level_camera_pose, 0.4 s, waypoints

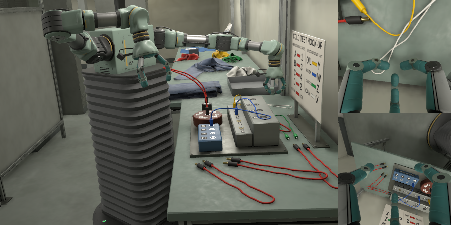R -82 270 1275, 17 97 -20, 36 13 92, 100, tips 0 -58 147, 50 29 147, -50 29 146. L 514 499 1809, 0 100 0, -58 0 81, 26, tips 0 21 132, 18 -10 133, -18 -10 133. Base. Camera 561, -2 29 96, 100 8 0
R479568569517597480536513592100t500500500i500500500m500500500 L628625702500600500442500581026t500500500i500500500m500500500 B500500500

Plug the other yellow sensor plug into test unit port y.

L622637701500600500446500584026
